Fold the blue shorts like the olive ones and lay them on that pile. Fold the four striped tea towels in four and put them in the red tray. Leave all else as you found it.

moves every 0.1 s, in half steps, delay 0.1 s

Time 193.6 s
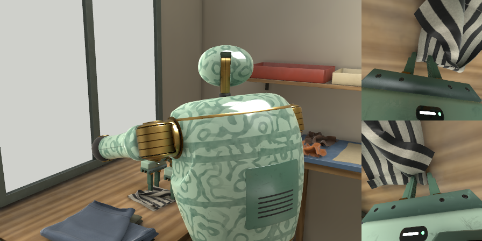C514 R496669604496600496565506576024e564605634 L471668626497600496435495424023e434605568

R502510500500500498493 L500504498500500500494
L498504498
R500512498500500498492 L498506498500500500494
L498506498
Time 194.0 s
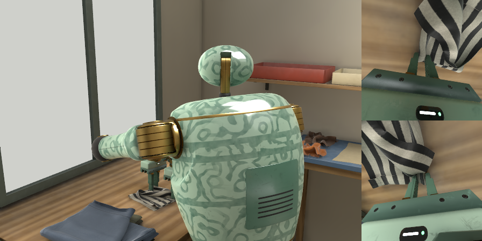C514 R496669604496600496565506576018e564605634 L471668626497600496435495424014e434604568

R500512496500500498491 L496506498500500500493
R498510496500500498491 L496504496500500500493
R500510498500500498493
R500510498500500498494
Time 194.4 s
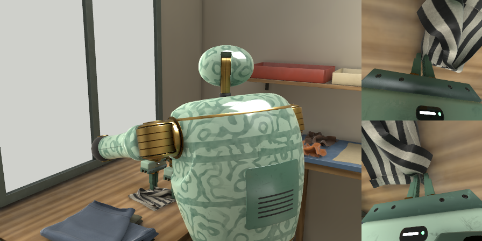C514 R495669603496600496565506576013e563604634 L471668626497600496435495424006e433605568

R500510498500502500495
R498510498500500500495
R500510498500500498495
hold
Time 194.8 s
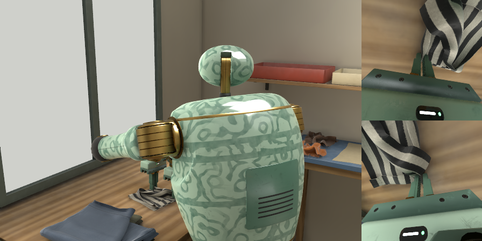C514 R495669603496600496565506576009e563604634 L471668626497600496435495424006e433604568

hold
L496502498500500500500
hold
R498502498502500498500 L496494498502500500500
R498484494504500496500 L494476496504500498490
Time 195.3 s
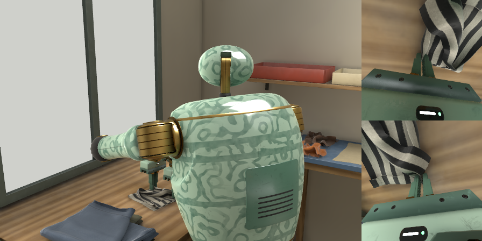C514 R495669603496600496565505576009e563604634 L471668626497600496435495424006e433604567

R496464492506500496500 L492458494504500496500
R496452492506500496500 L494448492506500496500
R496442492504500496500 L496440492504500496500
R496426492 L494426494
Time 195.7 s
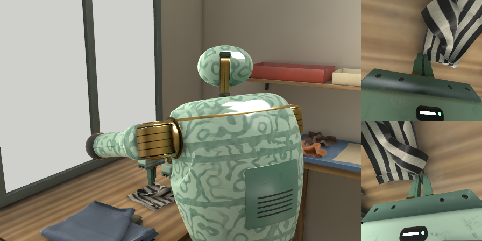C514 R494663602499600500565501576008e559598634 L469661625499600499435499424003e429601565

R494414490 L492414494
R494410490e488438502 L494408492
R496410490e490438500 L492406490
R496408490e490434496 L492406492
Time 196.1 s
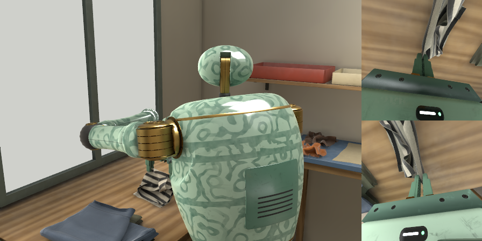C514 R493645601499600500565500576008e556585635 L468644623500600500435500424003e425591564

R496410490 L492406492
R494410490 L492404492
R496426490 L494422492
R498462494 L496458496
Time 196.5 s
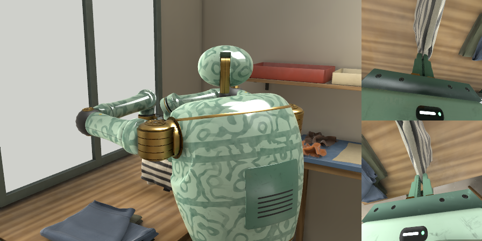C514 R492626599499600500565500576008e555571634 L467625621501600500435500424003e423578563

R500490498
hold
hold
hold
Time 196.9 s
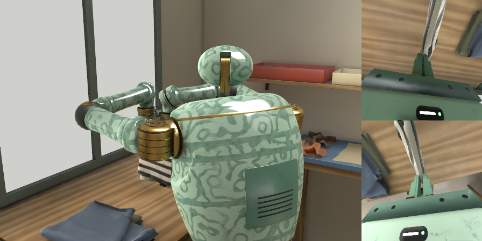C514 R491621598500600500565500576008e554567633 L466620621501600500435500424003e423574563

hold
hold
hold
hold
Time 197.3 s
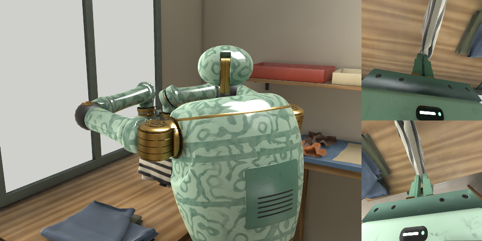C514 R491621598500600500565500576008e554567633 L466620621501600500435500424003e423574563

hold
hold
hold
hold
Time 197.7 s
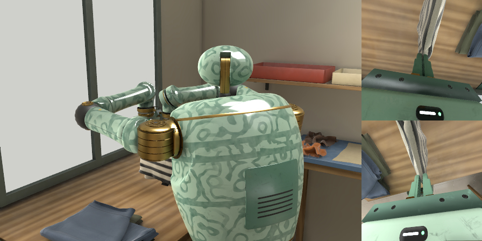C514 R491621598500600500565500576008e554567633 L466620621501600500435500424003e423574563

hold
hold
hold
hold
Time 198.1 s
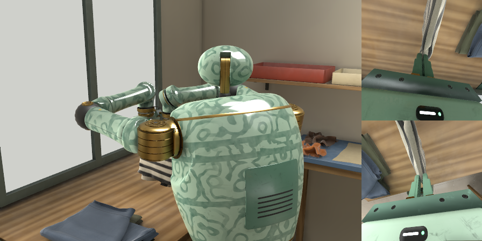C514 R491621598500600500565500576008e554567633 L466620621501600500435500424003e423574563

hold
hold
hold
hold
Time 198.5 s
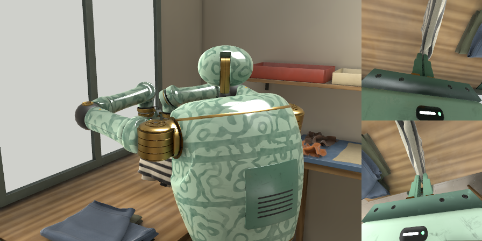C514 R491621598500600500565500576008e554567633 L466620621501600500435500424003e423574563

hold
hold
hold
hold
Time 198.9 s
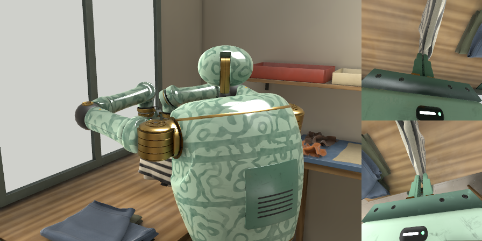C514 R491621598500600500565500576008e554567633 L466620621501600500435500424003e423574563

hold
hold
hold
hold
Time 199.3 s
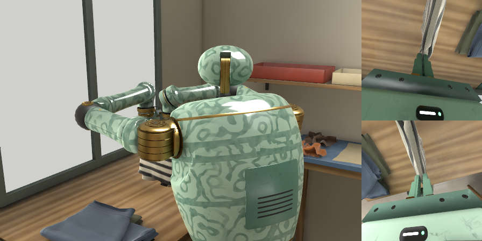C514 R491621598500600500565500576008e554567633 L466620621501600500435500424003e423574563

hold
hold
hold
hold
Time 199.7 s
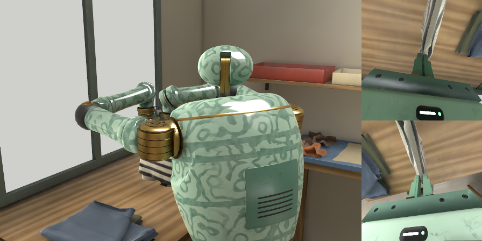C514 R491621598500600500565500576008e554567633 L466620621501600500435500424003e423574563

hold
hold
hold
hold
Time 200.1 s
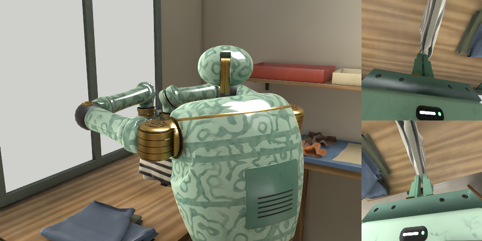C514 R491621598500600500565500576008e554567633 L466620621501600500435500424003e423574563

hold
hold
hold
hold
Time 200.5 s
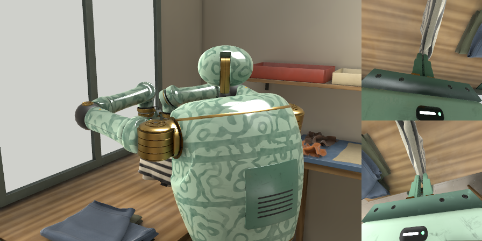C514 R491621598500600500565500576008e554567633 L466620621501600500435500424003e423574563

hold
hold
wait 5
R502496498e502488498 L500492500
R504486498e506460490 L500480500502500502500e504478496
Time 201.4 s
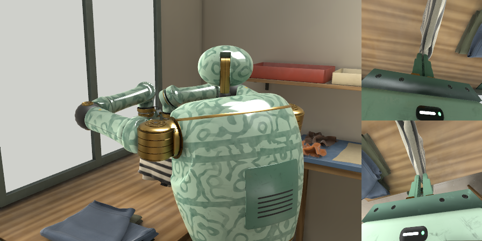C514 R491621598500600500565500576008e554567633 L466620621501600500435500424003e423574563

R504470498e509434482 L502466498e508462492
R504456496e511422478 L502454498e512450490
R502448496500500500500e509422476 L500446498e514448490
R500448500e509426476 L498444500e514446490
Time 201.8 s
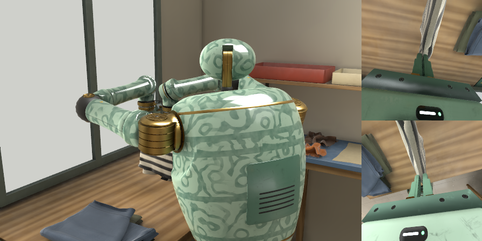C514 R491613598500600500565500576008e556555630 L467612620500600500435500424003e425567562

R502456500e507438480 L498452500e514454492
R502456500e507442482 L500454500e514456492
R502458500e507446482 L500456502e514456492
R502456500e505446482 L500452502e514452492
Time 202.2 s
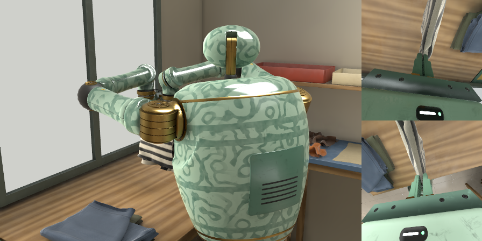C514 R491603598499600500565500576008e558540625 L467601620500600500435500424003e427556559

R502458500e505450484 L498456500e512456492
R502458500e503450484 L498456500e512458492
R500460500e503452484 L498458500e512460494
R500460500e504454486 L498458502e512460494
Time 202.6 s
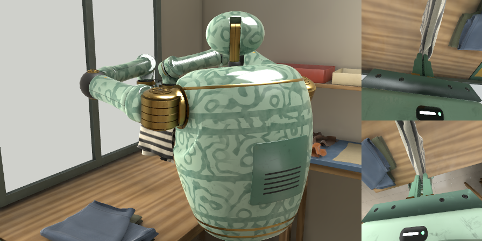C514 R491593598499600500565500576008e559529621 L467592620500600500435500424003e430547558

R502462500e504456486 L500458500e512460496
R502466500e502460488 L500462500e510464496
R502472500e502464490 L498470500e510470496
R500482500e500472492 L498480502e510478498
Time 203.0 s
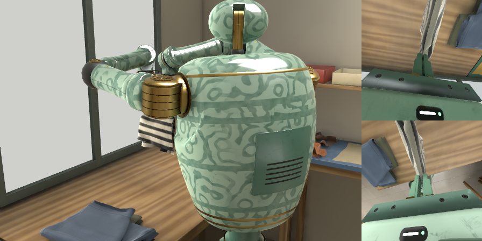C514 R491585598500600500565500576008e560519618 L467584621500600500435500424003e432538557

L498492502500500500500e506492500
hold
hold
hold
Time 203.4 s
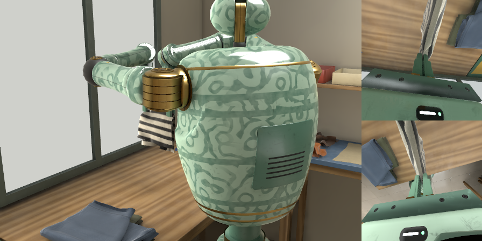C514 R491584598499600500565500576008e560515617 L466583621500600500434500424003e434536556

hold
hold
hold
hold
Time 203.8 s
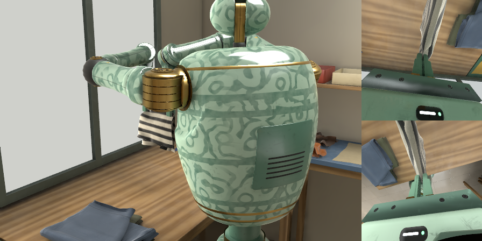C514 R491583598499600500565500576008e560515617 L466582621500600500434500424003e434536556

hold
hold
hold
hold
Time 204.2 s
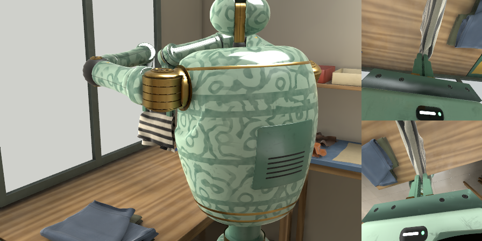C514 R491583598499600500565500576008e560515617 L466582621500600500434500424003e434536556

hold
hold
hold
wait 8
R502466508504490496500 L496460496506488500500
